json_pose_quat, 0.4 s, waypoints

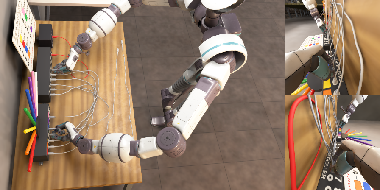R 869 -100 47, 86 6 -50, 0 99 12, 0, tips 19 45 153, 24 72 155, 9 56 79. L 869 343 47, 86 -5 -51, -1 99 -12, 0, tips 19 -47 153, 26 -72 156, 9 -56 79. Base. Camera 693 1027 1608, -19 -50 -85, -98 13 15
{"right": {"position": [0.869, -0.100, 0.047], "rotation": [0.497, 0.031, 0.865, 0.051], "gripper": 0.000, "thumb": [0.019, 0.045, 0.153], "index": [0.024, 0.072, 0.155], "middle": [0.009, 0.056, 0.079]}, "left": {"position": [0.869, 0.343, 0.047], "rotation": [0.495, -0.037, 0.867, -0.051], "gripper": 0.000, "thumb": [0.019, -0.047, 0.153], "index": [0.026, -0.072, 0.156], "middle": [0.009, -0.056, 0.079]}, "base": [0.000, 0.000, 0.000]}

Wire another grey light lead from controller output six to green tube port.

{"right": {"position": [0.876, -0.100, 0.045], "rotation": [0.498, 0.032, 0.865, 0.051], "thumb": [0.023, 0.066, 0.146], "index": [0.027, 0.051, 0.148], "middle": [0.009, 0.055, 0.079]}, "left": {"position": [0.872, 0.342, 0.046], "thumb": [0.024, -0.068, 0.146], "index": [0.028, -0.051, 0.148], "middle": [0.009, -0.055, 0.079]}}
